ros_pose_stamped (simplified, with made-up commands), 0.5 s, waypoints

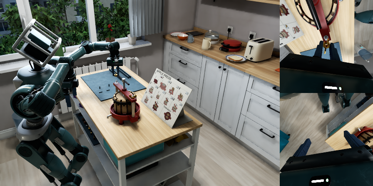R 249 -151 360, -1 0 -100, -1 100 0, 110. L 435 310 293, 0 0 -100, -100 0 0, 22. Base. Camera 631 -1225 1000, -1 87 -49, 100 1 -1
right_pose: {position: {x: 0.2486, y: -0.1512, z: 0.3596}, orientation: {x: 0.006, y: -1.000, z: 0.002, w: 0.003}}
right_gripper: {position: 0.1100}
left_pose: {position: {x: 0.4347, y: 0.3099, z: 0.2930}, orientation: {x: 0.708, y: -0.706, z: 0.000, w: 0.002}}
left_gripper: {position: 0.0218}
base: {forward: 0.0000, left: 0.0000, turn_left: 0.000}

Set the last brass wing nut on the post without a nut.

right_pose: {position: {x: 0.2485, y: -0.1512, z: 0.3596}, orientation: {x: 0.006, y: -1.000, z: 0.001, w: 0.003}}
left_pose: {position: {x: 0.4354, y: 0.3095, z: 0.2798}, orientation: {x: 0.710, y: -0.704, z: 0.000, w: 0.001}}
left_gripper: {position: 0.0000}
base: {forward: 0.0001, left: 0.0000, turn_left: 0.000}
